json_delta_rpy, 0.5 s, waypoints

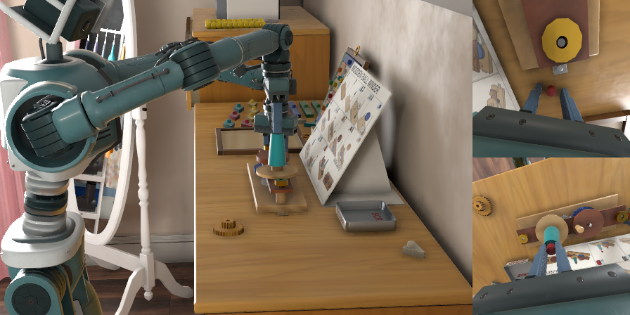R 527 29 1203, 1 -1 -100, 1 100 -1, 17. L 553 303 1044, -1 1 -100, -90 43 1, 36. Base. Camera 333 -1755 1660, 5 96 -28, 100 -6 -1

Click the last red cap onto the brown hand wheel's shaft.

{"right": {"position": {"x": -0.1, "y": 0.0, "z": 0.0}, "rotation": {"roll": 0.2, "pitch": 0.1, "yaw": 0.6}, "grip": 0.33}, "left": {"position": {"x": -0.2, "y": 0.4, "z": 0.8}, "grip": 0.00}, "base": {"forward": -0.2, "left": 0.4, "turn_left": 0.0}}
